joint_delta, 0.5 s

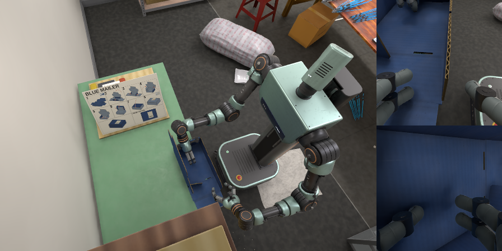R joints 29 -12 74 26 -105 -79, 537 -12 794, -11 57 -81, 1 82 57, 37, tips 0 -27 145, 12 27 147, -12 27 147. L joints -3 29 98 84 -82 7, 435 196 787, 13 -82 -56, -99 -12 -6, 61, tips 0 39 145, 12 -39 146, -12 -38 146. Torso joints 653. Base. Camera 695 320 2038, -16 -40 -90, -94 33 2

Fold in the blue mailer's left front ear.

R503504465495525486503t500496502i500500500m500500500 L631418372424441482501t500500500i500500500m500499500 B500500500
